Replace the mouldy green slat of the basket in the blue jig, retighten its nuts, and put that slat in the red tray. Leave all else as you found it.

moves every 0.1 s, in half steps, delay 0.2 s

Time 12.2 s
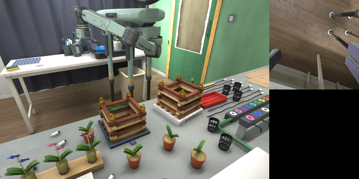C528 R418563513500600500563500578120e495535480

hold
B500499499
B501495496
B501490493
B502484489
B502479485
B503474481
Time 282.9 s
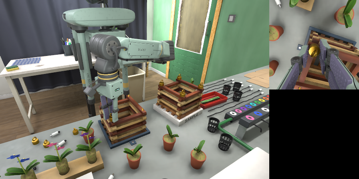C528 R480587361500600500437500577022e536546429

R500500500500626500500e500498500
R500500500500626500500e500500500
R500500500500628500500e500500500
R500500500500628500500e498496500
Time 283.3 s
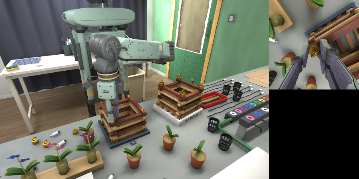C528 R480587360500600500519500598022e536546428

R500500500500626500500
R500500500500626500500e500496502
R500500500500626500500e500500500
R500500500500628500500
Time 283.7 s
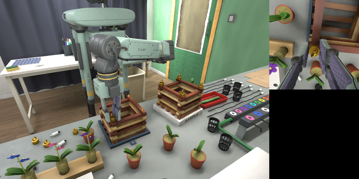C528 R480587361500600500588500547022e536546428

R500500500500618500510
R500500500500578500500
R500500500500532500500
hold
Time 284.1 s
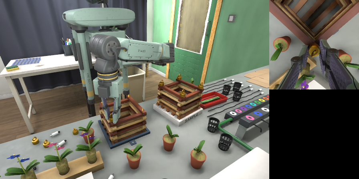C528 R480587361500600500593500463022e536549427

hold
hold
R500500500500450500500
R500500500500400500500
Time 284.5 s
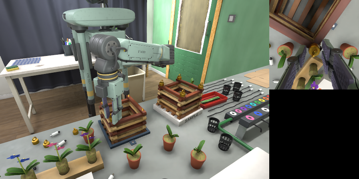C528 R480587361500600500586500450032e536550427

R500500500500376500500e497460516
R500500500500376500500
R500500500500376500500
R500500498500374500500
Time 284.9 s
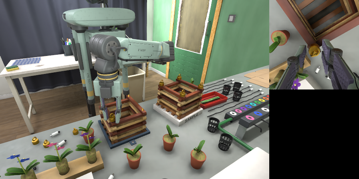C528 R480587361500600500600500503032e536545428

R500498498500376500500
R502498500500374500500e499486508
R502500500500376500500e500496504
R500502500500376500500e504508500
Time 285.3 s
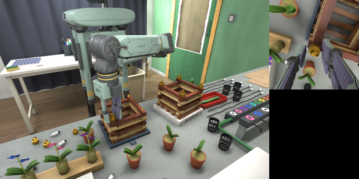C528 R480587360500600501561499579032e534538431

R500500500500374500500e500498502
R500500500500374500500e502506500
R502500500500376500500
R500500500500374500500e500502498
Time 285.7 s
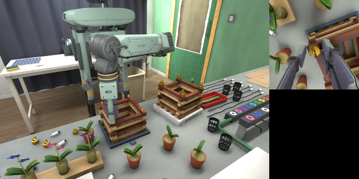C528 R480587360500600500478500598032e534538431

R500498502500374500500e500494502
R498500500500374500500e502506498
R500500500500374500500e498496500
R500502500500376500500e502506498
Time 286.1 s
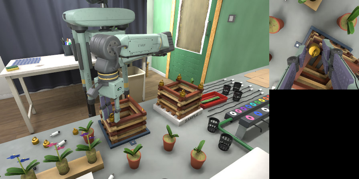C528 R480587360500600500411500546032e535537432

R500500502500374500500e498496500
R500500502502374500500e500506496
R500500500502376500500e498496500
R500500500500372500500e502504498
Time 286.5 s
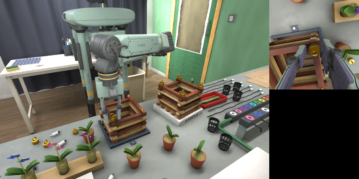C528 R480587361500600500409500460032e535537432

R500500500500374500500e498496500
R500500500500376500500e502506498
R500500500500376500500e498496500
R498500500500384500486
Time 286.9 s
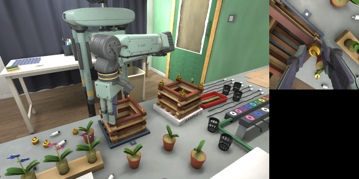C528 R480587361500600500473500404032e535537432

R500500500500424500500
R500498500500478500500
R500500500500544500500
R500500500500594500500
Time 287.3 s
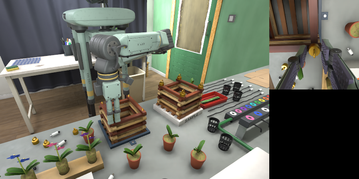C528 R480587361500600500546500411027e534534433

R500500500500620500500e511544483
R500500500500626500500
R500500500500626500500
R500500500500624500500
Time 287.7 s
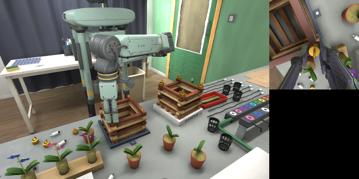C528 R480587361500600500497500400022e535539431

R500500500500626500500e502518494
R500500500500626500500e502508500
R500500500500626502500e500498502
R500500500500626502500e500496502
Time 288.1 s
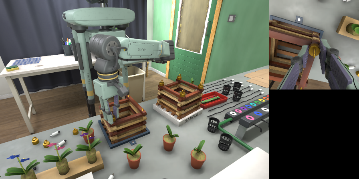C528 R480587361500600500421500439022e536546429

R500500500500628500500
R500500500500628500500e500500500
R500500500500628500500
R500500500500624500500e500496502
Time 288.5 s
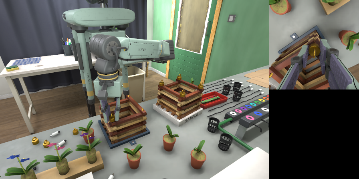C528 R480587361500600500403500522022e536546428

R500500500500624500500e500496502
R500500500500626500500
R500500500500624500500e500500500
R500500500500624500500e500500500
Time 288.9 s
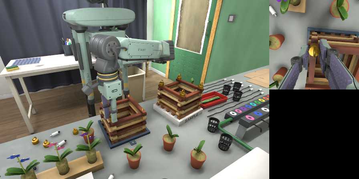C528 R480587361500600500447500585022e536546429

R500500500500628500500e498488504
R500500500500626500500e500500500
R500500500500626500500e500504498
R500500500500626500500e500500500
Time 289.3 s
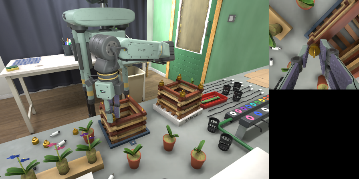C528 R480587361500600500541500591022e536546428

R500500500500626500500
R500500500500626500500e500498500
R500500500500626500500e500500500
R500500500500618500510
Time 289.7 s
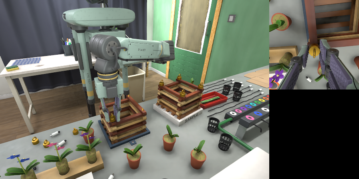C528 R480587361500600500596500526022e536547428

R500500500500576500500
R500500500500532500500
hold
hold
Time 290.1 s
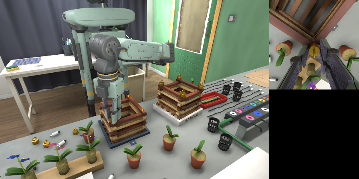C528 R480587360500600500588500452026e536548428

hold
R500500500500452500500e499480508
R500500500500404500500
R500500500500378500500
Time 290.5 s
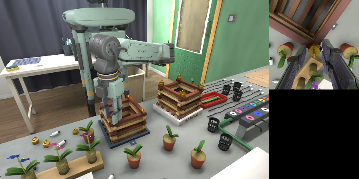C528 R480587361500600500588500452032e536549427

R500500500500376500500
R502500498500378500500
R502498500500378500500
R502500500500376500500e496484506
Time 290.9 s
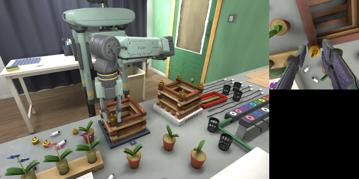C528 R480588361500600500594500533032e535542430

R500500500500376500500
R500502500500376500500e502506498
R500498500500376500500
R500500500500376500500e504512498
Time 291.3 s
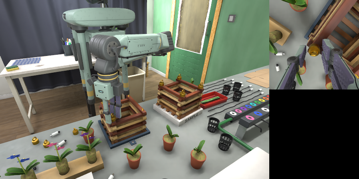C528 R480588360500600500536500593032e534537432

R502500500500374500500
R500500500500376500500e502506498
R500498500500376500500e500496502
R498500500500376500500e502506498
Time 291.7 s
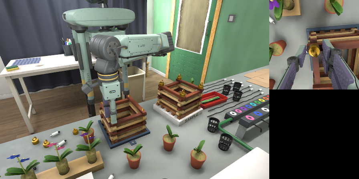C528 R480587360500600500452500588032e534537432

R500502500500376500500e500498502
R500500500500378500500e502506498
R502500500500376500500e500500500
R500500500500376500500e500498502
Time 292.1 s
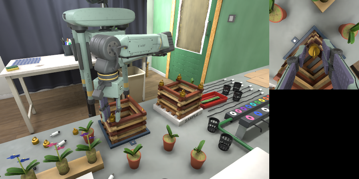C528 R480587360500600500405500531032e535537432

R500500500500382500481e500498502
R500500502500426500500
R500500500500468500500
R500500500
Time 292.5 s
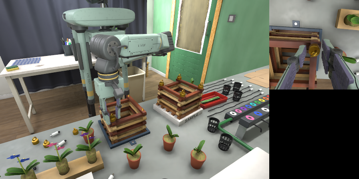C528 R480587360500600500419500442031e535537432

hold
hold
hold
hold
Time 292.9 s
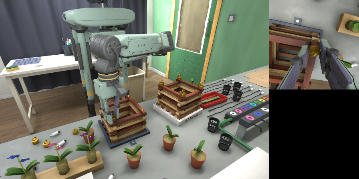C528 R480587361500600500422500437022e535537432

R500500500500508500500
R500500500500548500500
R500500500500592500500
R500500500500614500500
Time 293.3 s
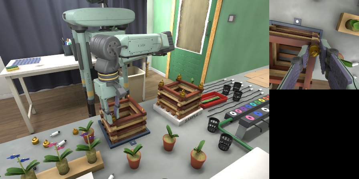C528 R480587361500600500419500441022e535537432

R500500500500620500500
R500500500500622500500
R500500500500620500500e502516494
R500500500500622500500e500508496
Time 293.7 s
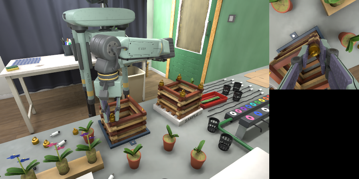C528 R480587360500600500401500516022e536543430

R500500500500622500500e500506496
R500500500500622500500e500498500
R500500500500618500500
R500500500500620500500e500496502
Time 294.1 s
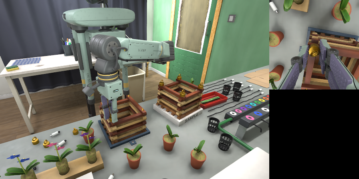C528 R480587360500600500439500580022e536546428

R500500500500620500500e500498502
R500500500500624500500e500504498
R500500500500622500500e500498502
R500500500500622500500
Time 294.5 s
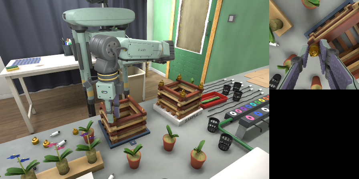C528 R480587360500600500518500598022e536546428

R500500500500622500500e500496502
R500500500500622500500e500496502
R502500500500618500500
R500500500500596500500
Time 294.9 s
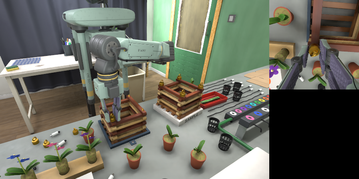C528 R480588360500600500586500551022e536547428

R500500500500562500500
R500500500500534500500
hold
hold
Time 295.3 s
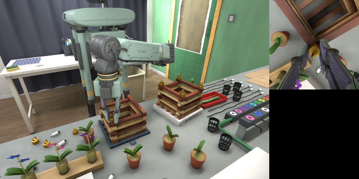C528 R480588361500600500599500486022e536549427

hold
R500500498498500500514
hold
hold
hold
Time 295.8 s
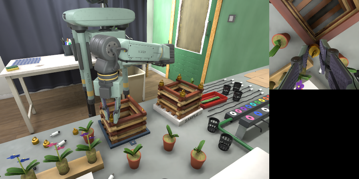C528 R480588361500600500599500483022e536549427

hold
hold
R500478500500492500500
R500440500500480500500
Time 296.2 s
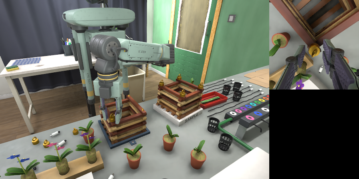C528 R480588360500600500599500483036e536549427

R492418501500462500500
R478422502502444500500
R448448500502434500500
R414476501500430500500
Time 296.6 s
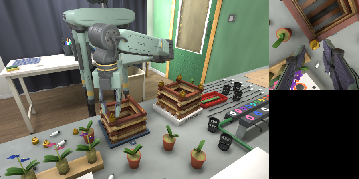C528 R479578360500600500600500497036e534543427

R388502500500428498500e443452468
R380522501500428500500e443474456
R376534501500426500500e439498442
R378542501500428502500e441518436
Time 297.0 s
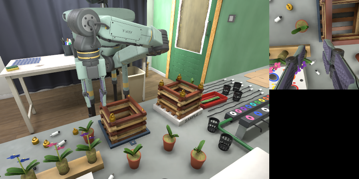C528 R464571361500600500590500543036e525533423

R378546501500428502500e435524435
R382548501500430502500e432512445
R382552501500428500500e426520443
R384554501498428500500e422526446
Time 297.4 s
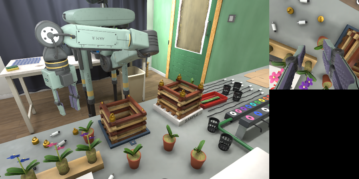C528 R442578361500600500563499578036e512534411

R384560503498426500500
R388564500498426502500
R406562501498436502500
R428564499500450502500
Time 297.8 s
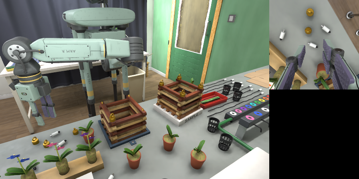C528 R418589361501600500517500599036e496538400

R458554499500468502500
R482538499
R496520500498494500500
hold
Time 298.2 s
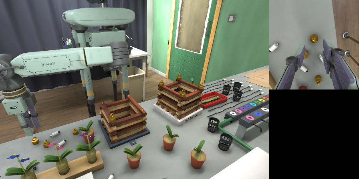C528 R400601361500600501477499597036e483541395

hold
hold
hold
R500528498
R500554498
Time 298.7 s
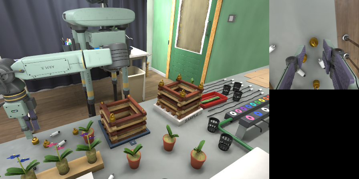C528 R399605361500600500472500596036e483542394

R500562500
R500542500
R500524502
hold
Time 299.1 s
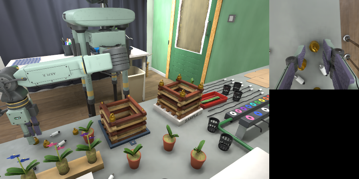C528 R399613361500600500472500596036e483546393

hold
R500500498500502500480
hold
R500500500
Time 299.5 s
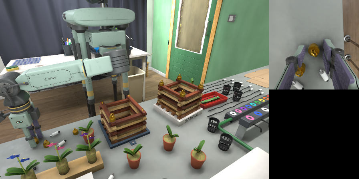C528 R399616361500600500472500596036e483547393

hold
hold
hold
hold
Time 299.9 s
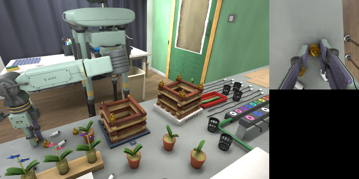C528 R399616361500600500473500596022e483547393

hold
hold
hold
R500460500500480500500
R504420500500458500500
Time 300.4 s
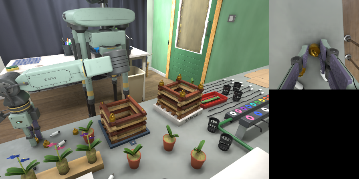C528 R399616361500600500473500596022e483547393

R520398502500432500500e519466517
R545408507500414500500e539486515
R577422508502404500500e568488525
R601432512502404500500e583476538
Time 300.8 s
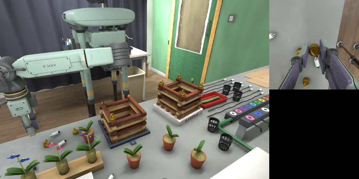C528 R402601362500600500442500582022e484541395

R615442515502404500500e594488543
R621450515502400500500e594484553
R623460515502400498500e593478565
R625464515502402498500e587490564
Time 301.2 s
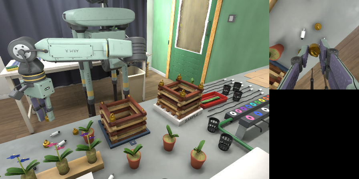C528 R422588364499600500404499527022e501538402

R628466516502402498500e586494570
R628470516502404500500e578486578
R626472517502404500500
R626472517502402498500e562486584
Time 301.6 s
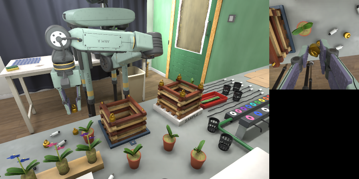C528 R447580367499600500409499459022e519536415

R627474514502402498500e558500578
R625478515502404500500e550496580
R628478516502404500500e541484587
R628480516500404498500e529476588
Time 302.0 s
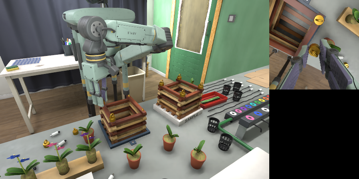C528 R473575370499600500455500411022e533533432

R623486515500404498500e526488576
R615496513502406498500e526510558
R587508511502424500500e521514541
R559520508502444500500e512506531
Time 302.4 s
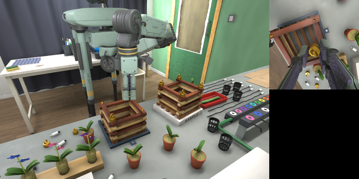C528 R498571374499600500522500402022e540530450

R530518504500468498500e505500518
R510512501
hold
hold
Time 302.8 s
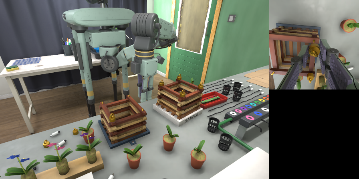C528 R509574375500600500554500416022e543532457

hold
R498522500
R496544502
R498550502
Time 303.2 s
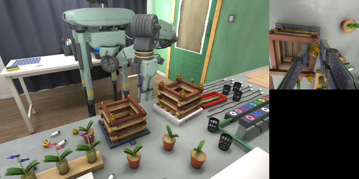C528 R509575375500600500554500416022e543533457

R500540502
R500528500
R500520500
R500514500
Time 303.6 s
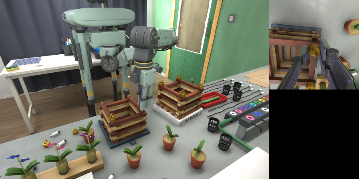C528 R509584376500600500554500416022e545536457

R500510500
hold
hold
R500502500500548500500
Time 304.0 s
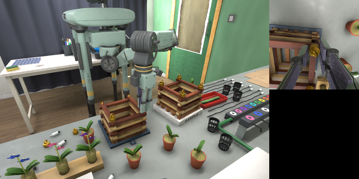C528 R509587376500600500554500416022e546537457

R500502500500594500500
R500502500500618500500e515548485
R500502500500622500500
R500502498500624500500e506522494
